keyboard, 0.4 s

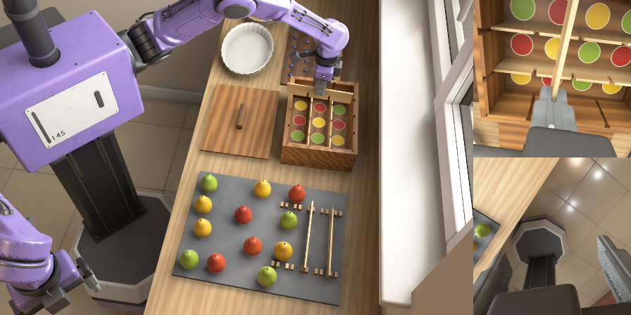R -302 806 244, 0 100 0, -80 0 -60, 94. L 238 1046 944, 0 100 0, -22 0 -98, 3. Base. Camera 1205, -1 83 56, 100 1 0

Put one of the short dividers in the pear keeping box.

L> d10 f6 w12 q2 x3
